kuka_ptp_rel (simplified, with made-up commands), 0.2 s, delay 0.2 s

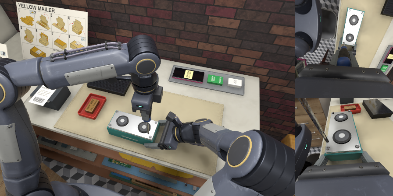R joints 3 33 2 113 48 48 49, 412 -37 826, -3 81 -58, 100 4 0, 90. L joints -26 31 32 77 -27 94 -24, 381 -37 1031, 0 0 -100, 99 13 0, 29. Torso joints 385. Base. Camera 69 -184 1542, 56 25 -79, 37 -93 -4

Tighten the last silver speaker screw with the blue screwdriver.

R: GRIP(79.8)
L: PTP_REL {A1 0.47, A2 0.11, A3 -0.09, A4 0.88, A5 0.31, A6 -1.12, A7 0.32}
L: GRIP(0.0)
